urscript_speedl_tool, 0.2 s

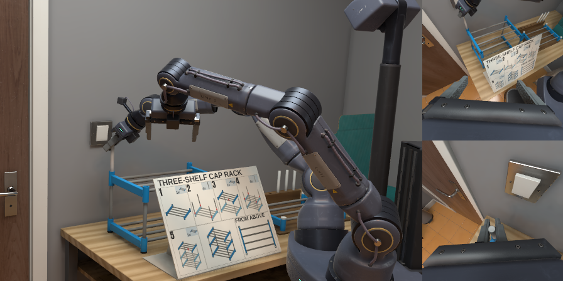R -331 374 1889, -67 70 24, 33 0 94, 11. L -92 254 1490, -5 76 65, 100 0 8, 110. Base. Camera 677, 1 17 98, 100 -6 0

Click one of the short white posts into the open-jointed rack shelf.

speedl(in_tool([0.000, 0.002, 0.003, 0.00, 0.00, 0.00]), a=5) # right
rq_move(181) # right
speedl(in_tool([0.001, -0.001, 0.002, 0.00, 0.00, 0.00]), a=5) # left
rq_move(0) # left
set_base([0.000, 0.000, 0.00])
